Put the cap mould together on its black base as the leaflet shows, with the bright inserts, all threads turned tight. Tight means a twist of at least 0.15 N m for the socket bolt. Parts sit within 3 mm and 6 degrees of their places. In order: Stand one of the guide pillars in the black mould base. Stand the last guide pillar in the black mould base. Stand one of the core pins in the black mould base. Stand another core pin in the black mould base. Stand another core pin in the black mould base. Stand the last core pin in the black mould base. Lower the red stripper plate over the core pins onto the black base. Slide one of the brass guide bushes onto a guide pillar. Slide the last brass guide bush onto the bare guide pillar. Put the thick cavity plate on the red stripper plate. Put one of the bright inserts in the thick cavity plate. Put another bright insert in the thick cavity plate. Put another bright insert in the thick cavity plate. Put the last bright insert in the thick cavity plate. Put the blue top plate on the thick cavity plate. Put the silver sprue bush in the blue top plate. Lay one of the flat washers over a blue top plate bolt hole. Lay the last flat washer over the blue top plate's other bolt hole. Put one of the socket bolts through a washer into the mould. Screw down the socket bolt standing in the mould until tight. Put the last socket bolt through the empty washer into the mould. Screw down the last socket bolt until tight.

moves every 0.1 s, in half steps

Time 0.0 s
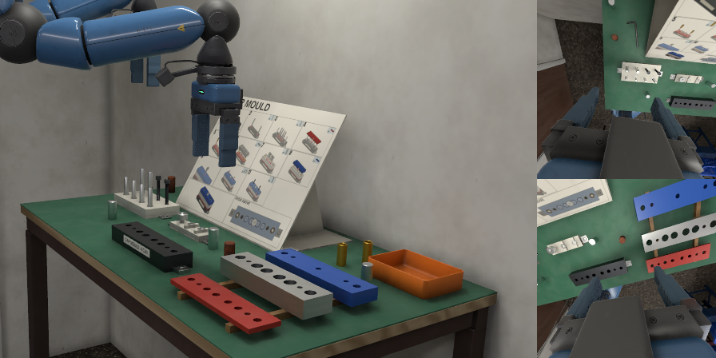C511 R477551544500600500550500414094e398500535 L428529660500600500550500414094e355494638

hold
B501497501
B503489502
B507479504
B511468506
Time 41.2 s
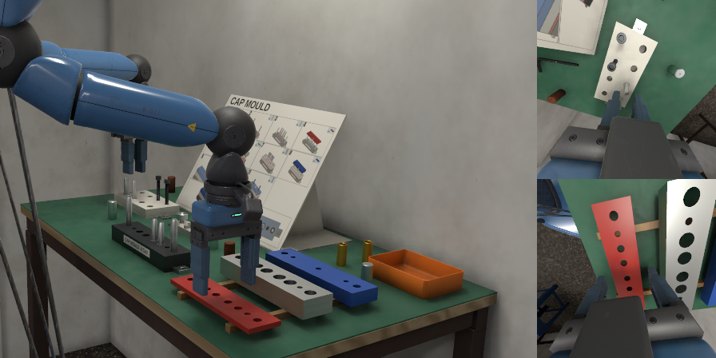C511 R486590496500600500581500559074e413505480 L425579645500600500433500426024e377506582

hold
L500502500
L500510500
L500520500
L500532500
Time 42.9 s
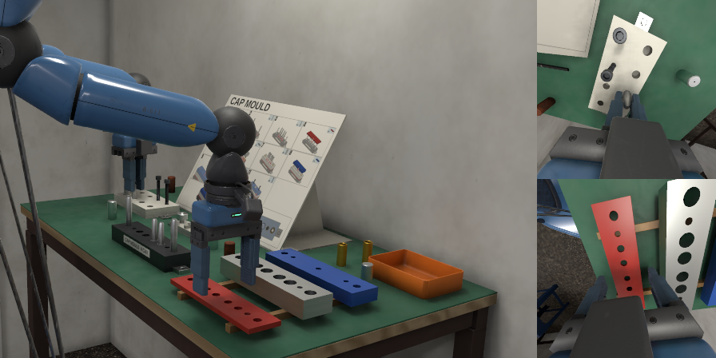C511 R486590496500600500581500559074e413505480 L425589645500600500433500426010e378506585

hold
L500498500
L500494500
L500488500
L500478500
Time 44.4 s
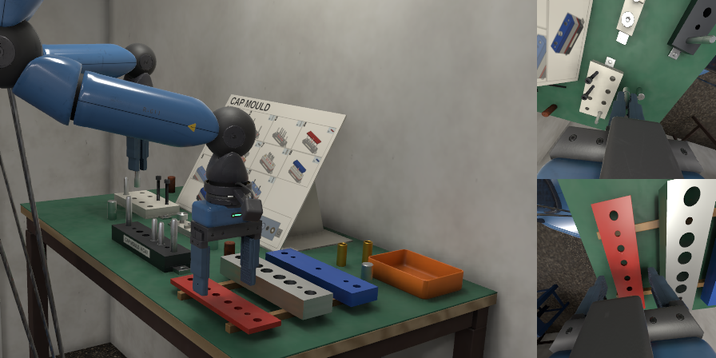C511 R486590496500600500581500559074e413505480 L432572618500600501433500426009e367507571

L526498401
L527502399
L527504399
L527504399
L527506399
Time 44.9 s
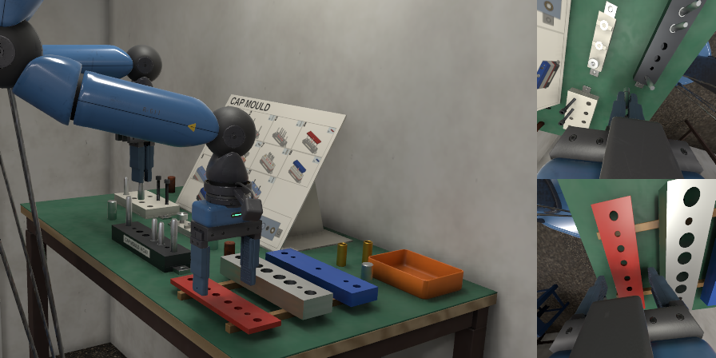C511 R486590496500600500581500559074e413505480 L439573590500600501433500426009e362507570

L526510401
L527512404
L523520417
L516528436
L511528463
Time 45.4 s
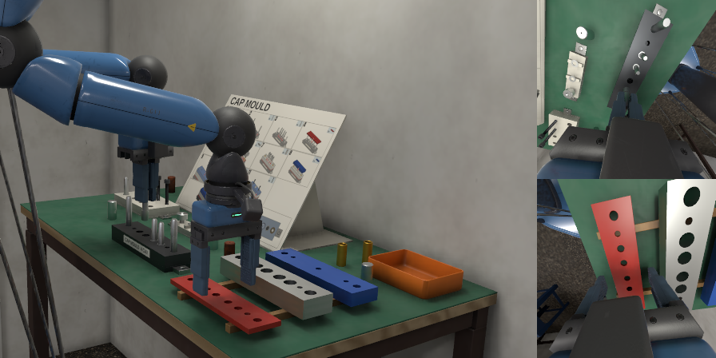C511 R486590496500600500581500559074e413505480 L445577567500600501433500426009e366507571

L504526489
L500518500
L500510500
L502504501
hold
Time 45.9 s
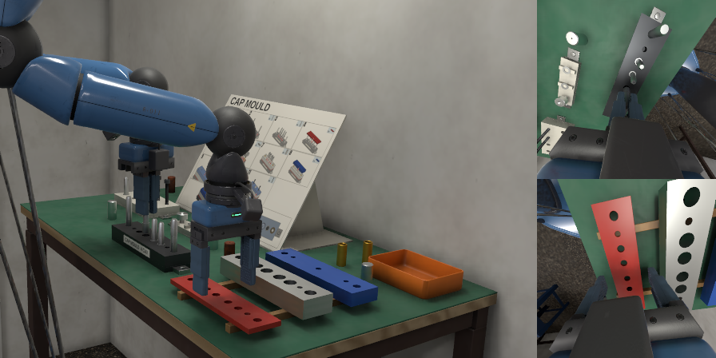C511 R486590496500600500581500559074e413505480 L445582565500600500433500426009e367507571

L500500500
hold
hold
L498502499
L498506499
L498508499
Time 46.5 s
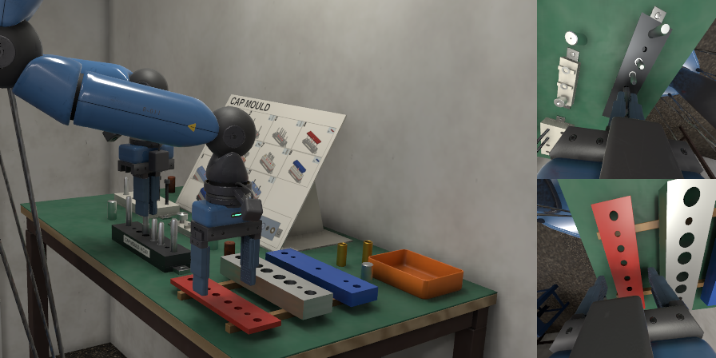C511 R486590496500600500581500559074e413505480 L445582565500600500433500426009e367507571

L500508500
L502506501
L500504500
L500502500
hold
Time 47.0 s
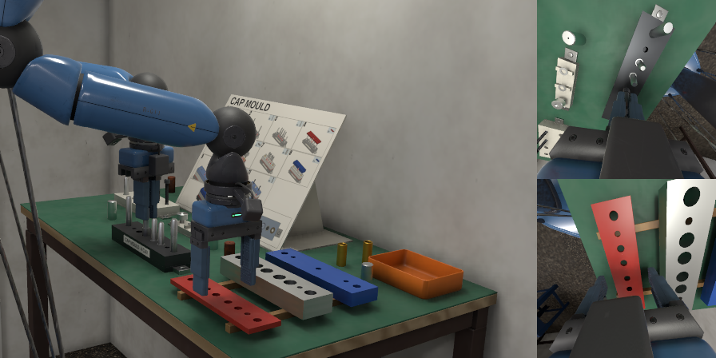C511 R486590496500600500581500559074e413505480 L445584565500600500433500426009e367507571

hold
hold
L500510500
L498520499
L500518500
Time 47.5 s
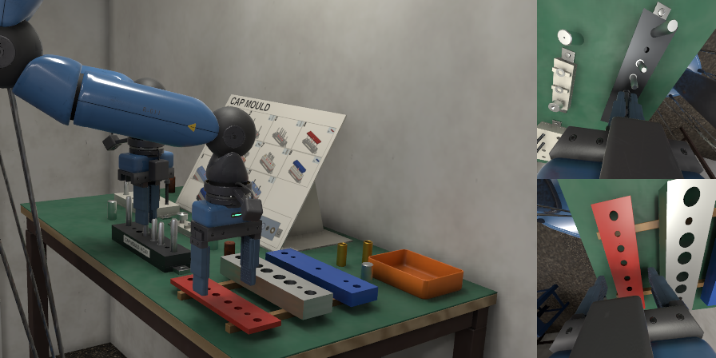C511 R486590496500600500581500559074e413505480 L445587565500600500433500426009e368507571

L500510500500500500510
L500504500500500500509
hold
hold
hold
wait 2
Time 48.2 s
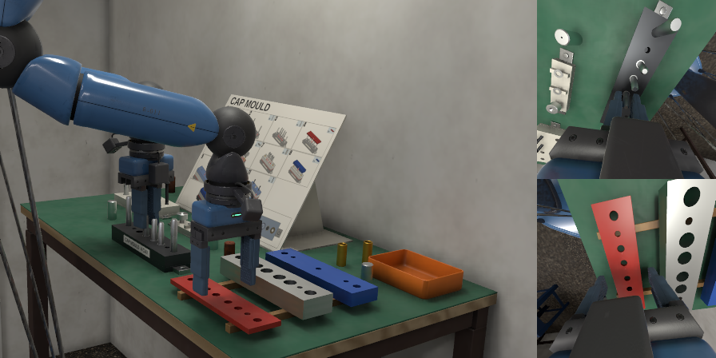C511 R486590496500600500581500559074e413505480 L445588566500600500433500426018e368507571

L500492500
L498482499
L498468499
L499456504
L493456527
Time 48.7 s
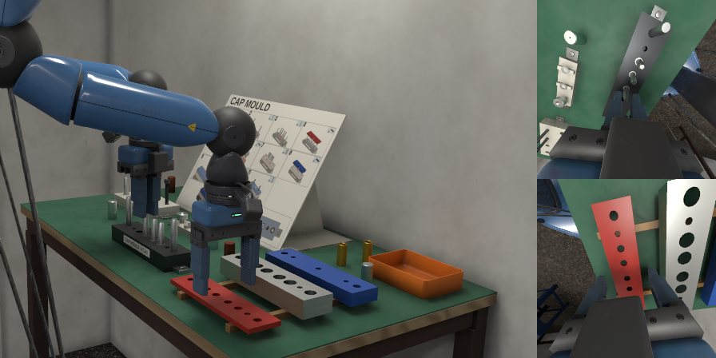C511 R486590496500600500581500559074e413505480 L445581566500600500433500426018e367507571

L483462554500500500506
L476472574
L473478588
L471486596
L472490598
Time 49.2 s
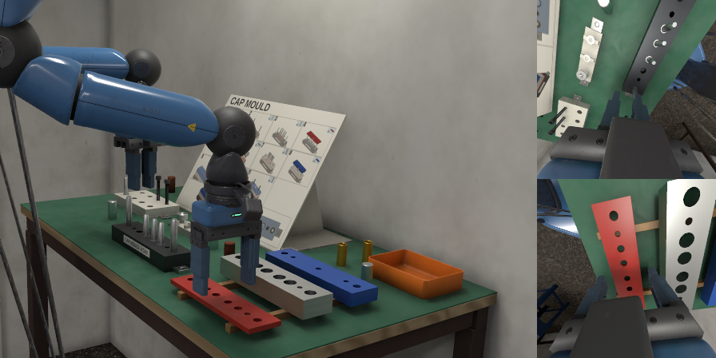C511 R486590496500600500581500559074e413505480 L439574586500600499433500426024e361507570

L472492598
L470492598
L470494598
L472498598
L472500598
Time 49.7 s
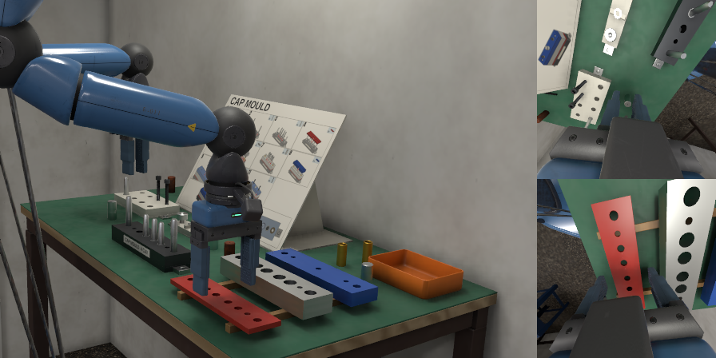C511 R486590496500600500581500559074e413505480 L431572613500600499433500426024e364507569

L470500598
L471502600
L471504600
L472506598
L473510595
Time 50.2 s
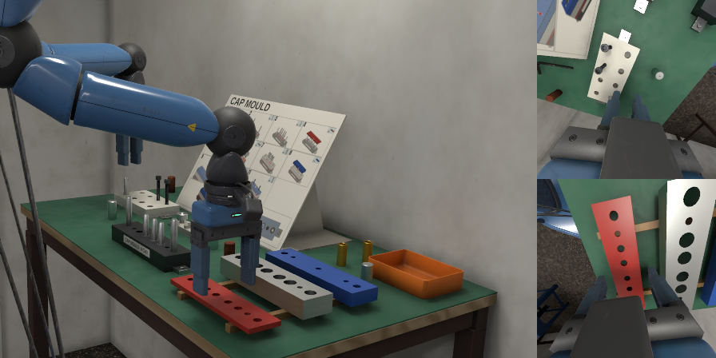C511 R486590496500600500581500559074e413505480 L423573639500600499433500426024e373507577

L475518583
L482524564
L489524537
L496520511
L500512500
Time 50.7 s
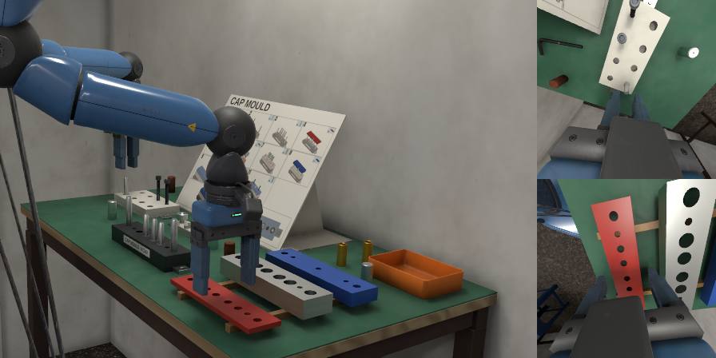C511 R486590496500600500581500559074e413505480 L418579653500600500433500426024e377506586

hold
hold
hold
L500510500
L500522500
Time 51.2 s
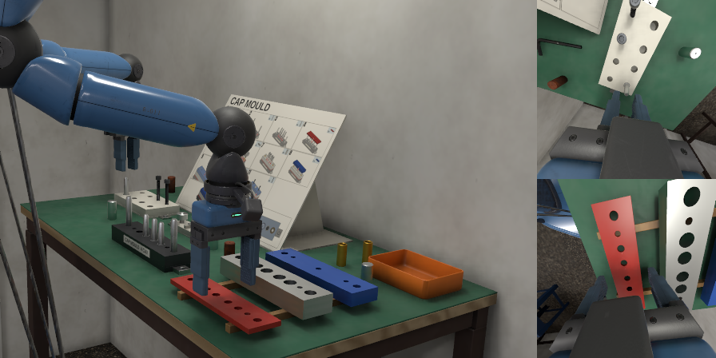C511 R486590496500600500581500559074e413505480 L419580653500600500433500426024e377506586

L500532500
L500538500
L498532499
L499520502
L499512502
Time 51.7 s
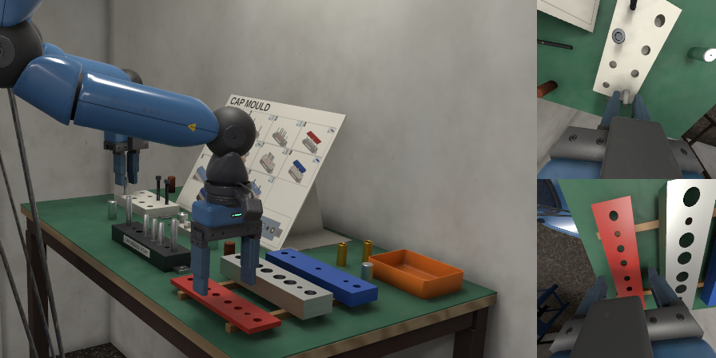C511 R486590496500600500581500559074e413505480 L418588653500600500433500426024e378505588

L500506500
hold
hold
L500500500500500500476
hold
hold
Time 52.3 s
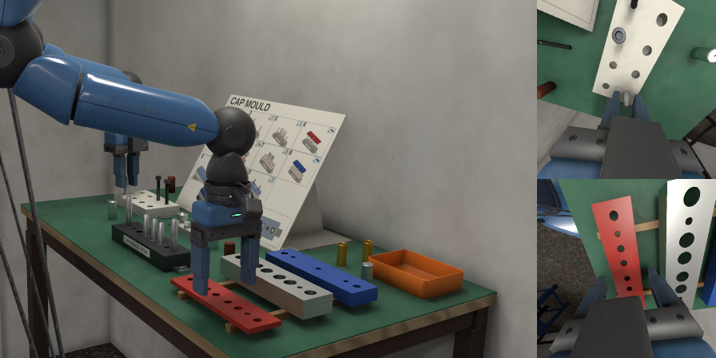C511 R486590496500600500581500559074e413505480 L419589653500600500433500426024e379505589

hold
hold
hold
hold
L500494500
L500488500
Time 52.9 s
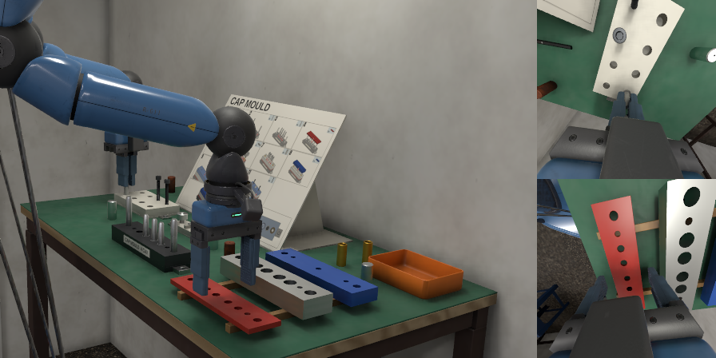C511 R486590496500600500581500559074e413505480 L419589653500600500433500426009e379505589

L498478499
L498468499
L500454500
L504446495
L516454472
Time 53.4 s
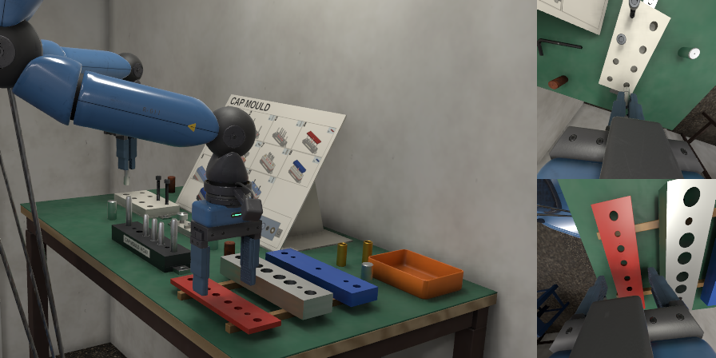C511 R486590496500600500581500559074e413505480 L419578652500600500433500426009e377506586

L531466447
L545476425
L551484410
L548490405
L545494401
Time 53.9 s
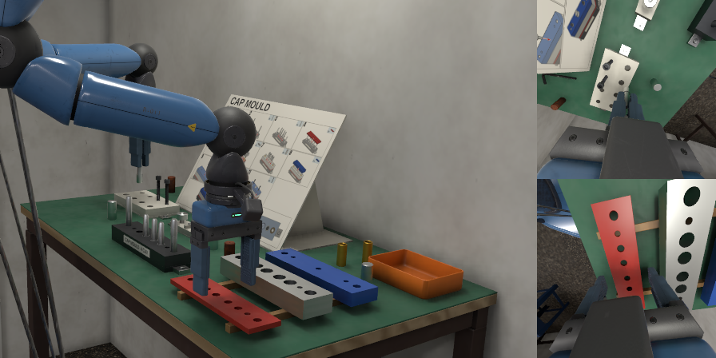C511 R486591496500600500581500559074e413505480 L431572630500600501433500426009e373507576

L541498400
L536500398
L530500396
L524502394
L519504392
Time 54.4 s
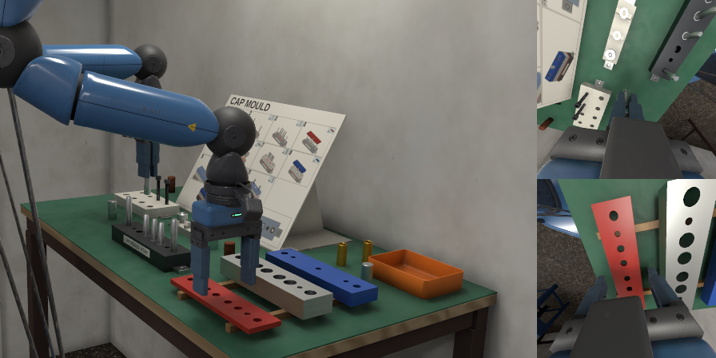C511 R486590496500600500581500559074e413505480 L440572601500600501433500426009e367507571

L514506393
L509510391
L505514394
L500522409
L500528428
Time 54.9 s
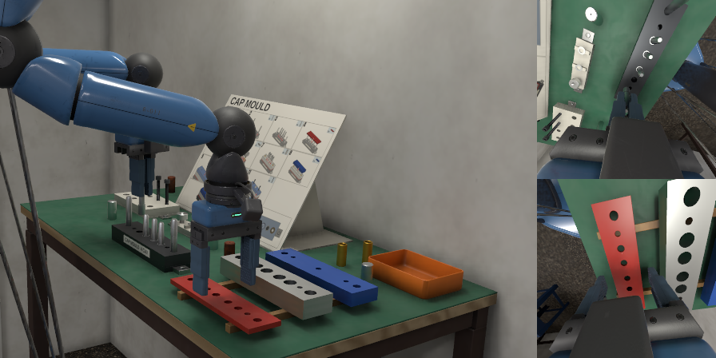C511 R486590496500600500581500559074e413505480 L441576574500600501433501426009e362507571

L501528460
L500526487
L501520498
L500512500
hold
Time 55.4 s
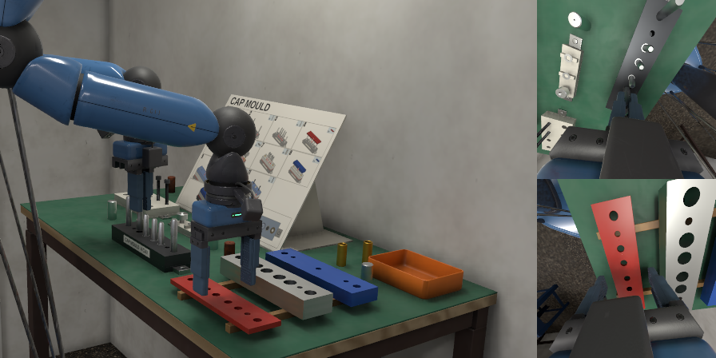C511 R486590496500600500581500559074e413505480 L441582571500600500433500426009e363507571

hold
hold
L499502502
L499504502
L499506502
L500508500
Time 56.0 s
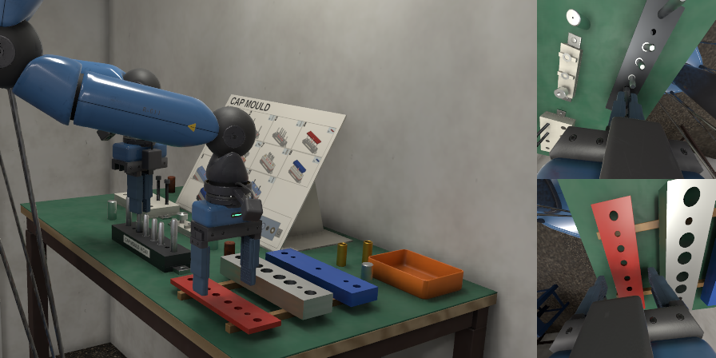C511 R486590496500600500581500559074e413505480 L441583571500600500433500426009e363507571

L500508500
L500506500
hold
hold
hold
R497510503 L500506500
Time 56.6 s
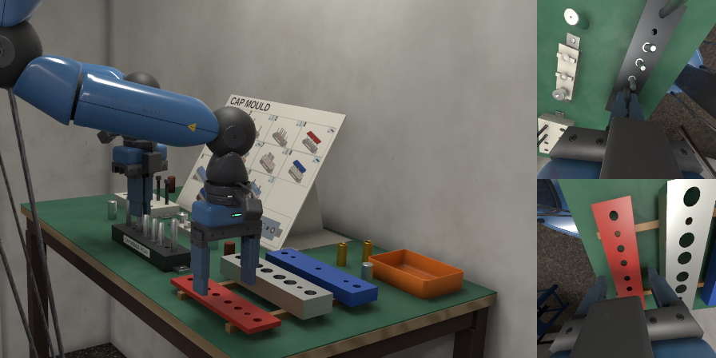C511 R486590496500600500581500559074e413505480 L441584571500600500433500426009e363507571

R494522506 L500512500
R494526504 L500514500
R499522502 L500514500
R500514500 L500510500
R500508500
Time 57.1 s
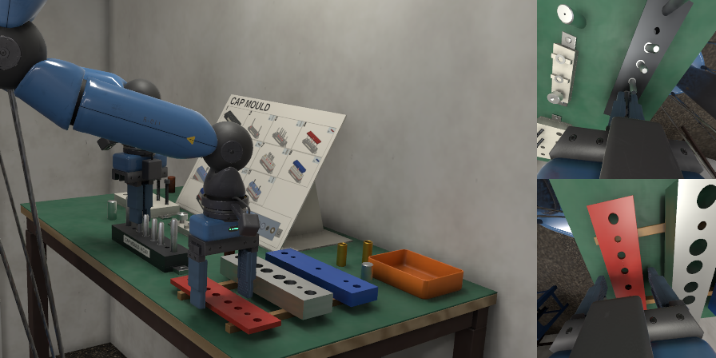C511 R485596497500600500581500559074e414506480 L441588571500600500433500426009e364507571

L500500500
hold
R500500500500500500460 L500500500500500500510
R500500500500500500460 L500500500500500500509
R500500500500500500460
R500500500500500500460
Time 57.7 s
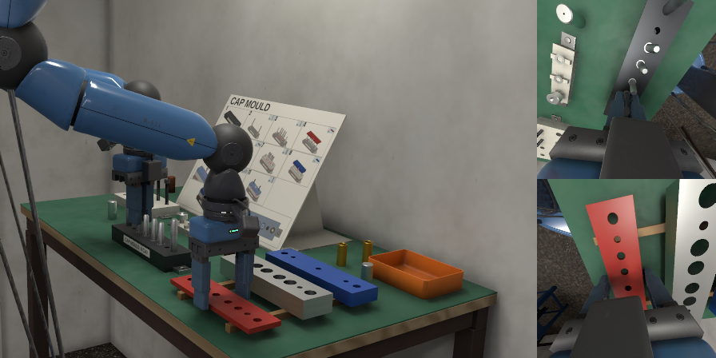C511 R485597497500600500581500559056e414506480 L441588571500600500433500426019e364507571

R500500500500500500460
R500500500500500500490
R500500500500500500490
R500500500500500500490
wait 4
L500498500
L500492500
R500498500 L500482500
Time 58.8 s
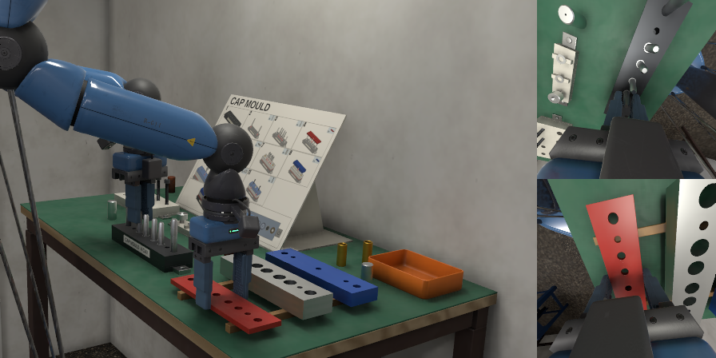C511 R485597497500600500581500559056e414506480 L441587571500600500433500426018e364507571

R498496499 L500468500
R500490500 L499454504
R500480500 L490438518500502500500
R500472500 L482426534500504500520
R500460500 L473430554500504500500
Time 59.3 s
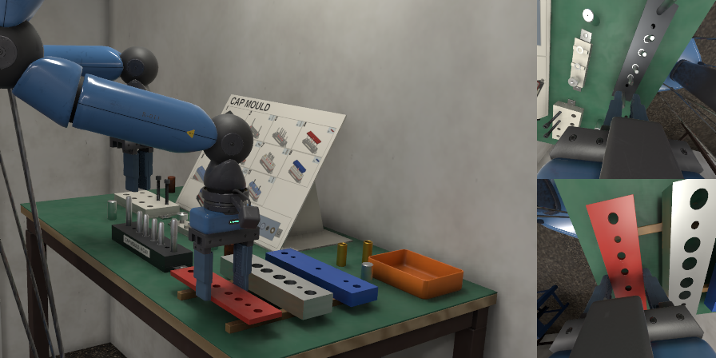C511 R485592497500600500581500559056e413505479 L439571576501600500432500427018e360507571

R497452503 L464442568499504502500
R485444524 L460454577500504500500
R472440550 L458462583502504501500
R458446572 L458470585502504501500
R449458586 L455476586502506501500
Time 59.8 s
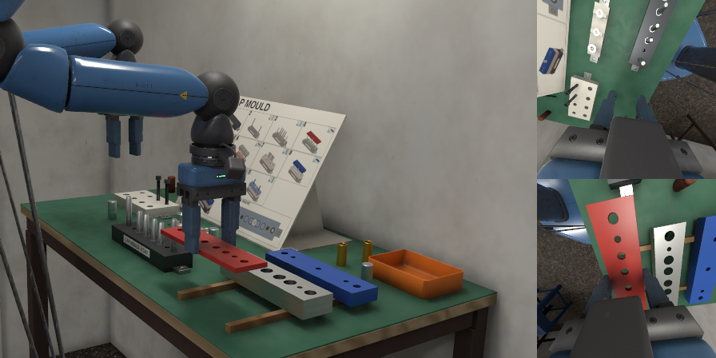C511 R478578509500600499581500559056e409504473 L428560598501600499429500430038e355506566

R447470592 L454482588502506501500
R446476593 L457490587501504503500
R445480597 L464504574501504503500
R445484597 L472518556502506501500
R444488599 L484524533
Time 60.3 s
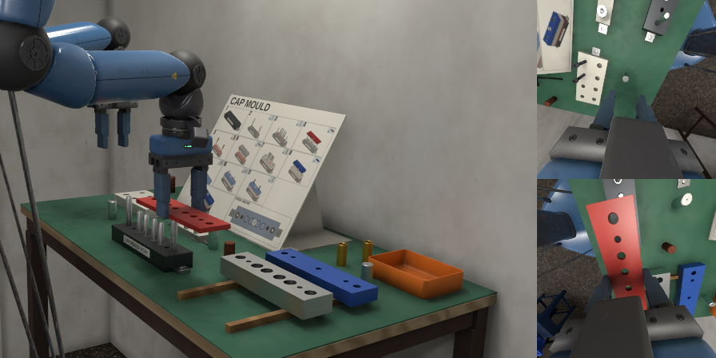C511 R464572535500600499581500559056e419505467 L418560617500600500425500433038e359507563

R442492598 L493522513
R443496597 L499512502
R446500595 L500504500
R451510585
R462520565
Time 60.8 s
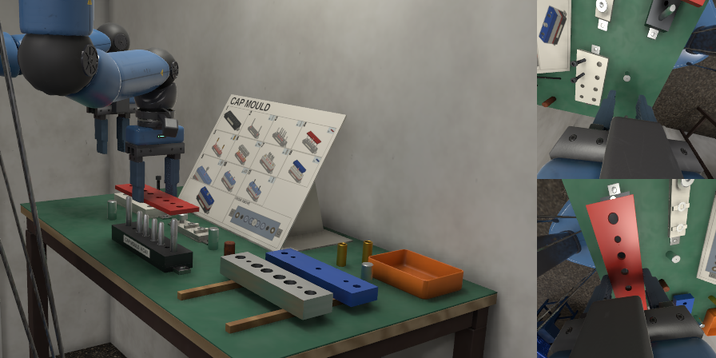C511 R449573559500600499581500559056e430507480 L418563617500600500425500433038e359507563

R479520537
R493516513
R500510500
hold
hold
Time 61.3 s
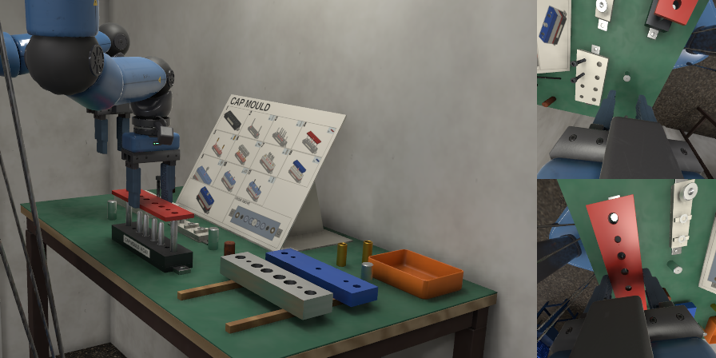C511 R448576562500600500581500559056e431507484 L418563617500600500425500433038e359507563

hold
R499500504
R499504504
R499506502
R499506502
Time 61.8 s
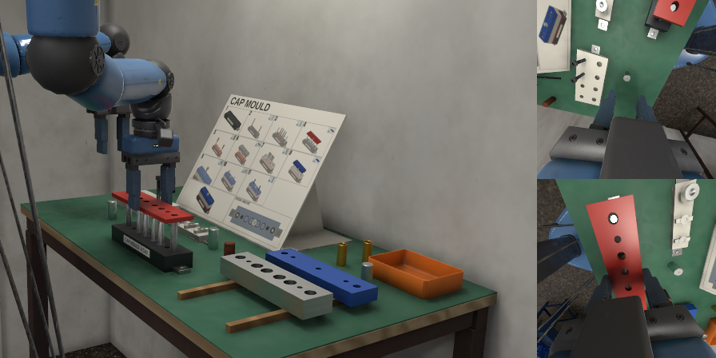C511 R447578562500600500581500559056e431507485 L418563617500600500425500433038e359507563

R500504500
R500504500
hold
hold
hold
R500504500
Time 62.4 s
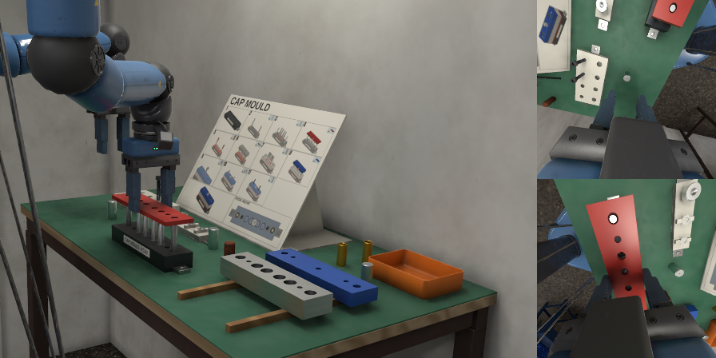C511 R448579562500600500581500559056e431507485 L418563617500600500425500433038e359507563

R500512500
R500518500
R500524500
R500534500
R500542500
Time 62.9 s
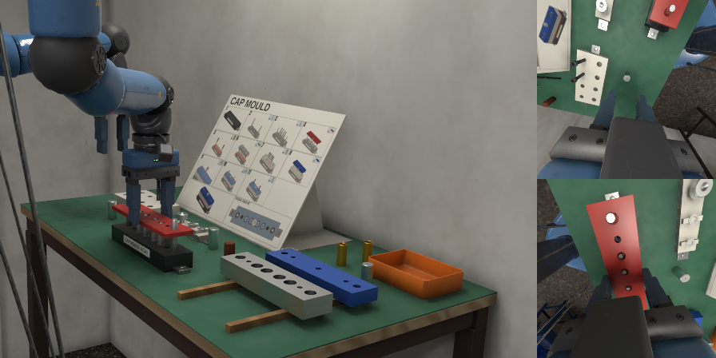C511 R448585562500600500581500559056e432507487 L418563617500600500425500433038e359507563

R500536500
R500524500
R500514500
R500508500501500498510
hold
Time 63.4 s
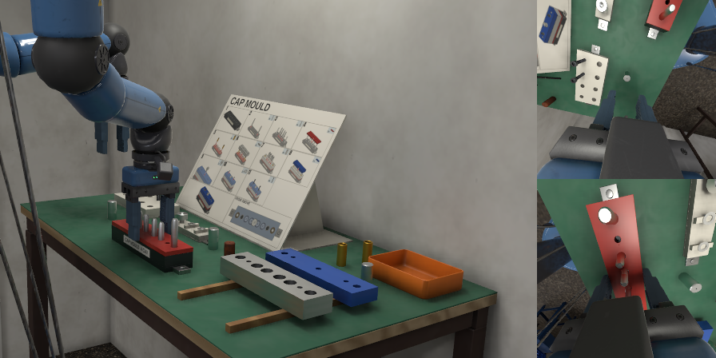C511 R448592562500600500581500559056e432507488 L418563617500600500425500433038e359507563

hold
hold
hold
R500496500
R500488500
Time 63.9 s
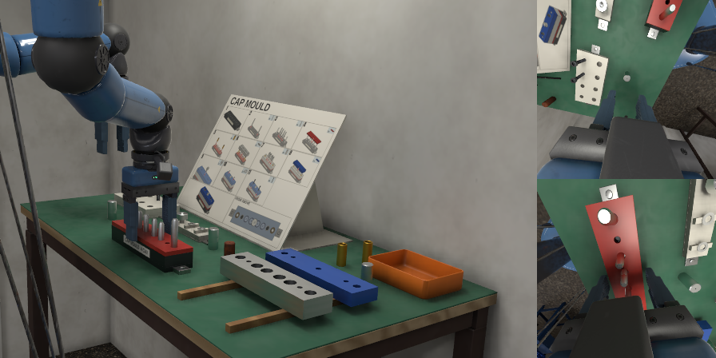C511 R448592563501600500581499559066e432507488 L418563617500600500425500433038e359507563

R498478499
R503468499
R522448497500502500500
R544430494499502502470
R566432493499502502500
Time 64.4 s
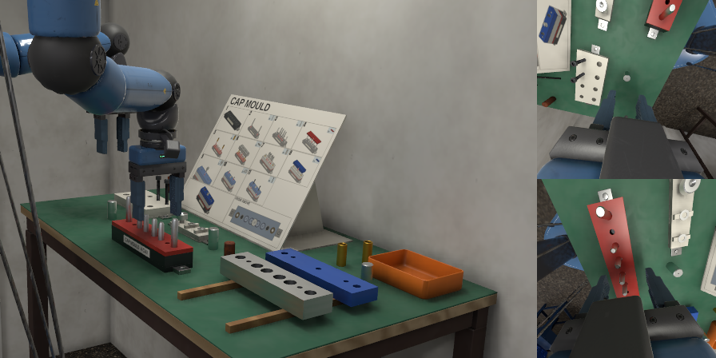C511 R452580562500600500581500558066e432507486 L418563617500600500425500433038e359507563

R583442493498504499500
R594452492
R598458492500502500500
R600464493500504500500
R602468493
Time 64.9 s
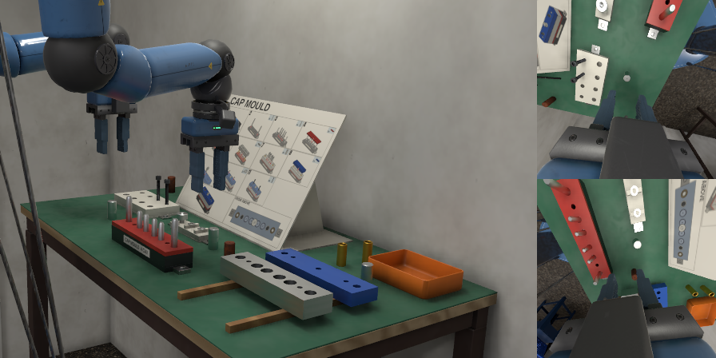C511 R477567560499600500583500555036e436507491 L418563617500600500425500433038e359507563

R604472492499502497500
R604474492
R603478491500504500500
R603480491
R604482492499502497500
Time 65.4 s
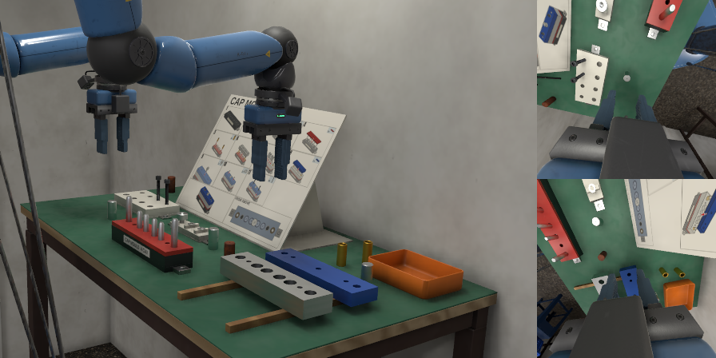C511 R505561558499600500585501553036e449504501 L418563617500600500425500433038e359507563

R605484490499502497500
R605488490500504500500
R600494493500504500500
R587504494501504498500
R568512494
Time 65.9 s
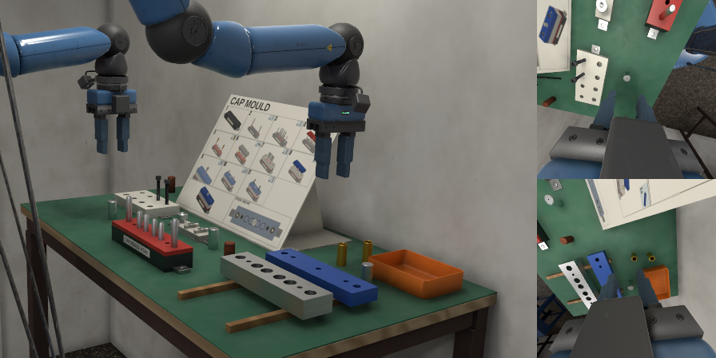C511 R533559555499600500586501551036e468496509 L418563617500600500425500433038e359507563

R535518495
R511520500
hold
R497502501
hold
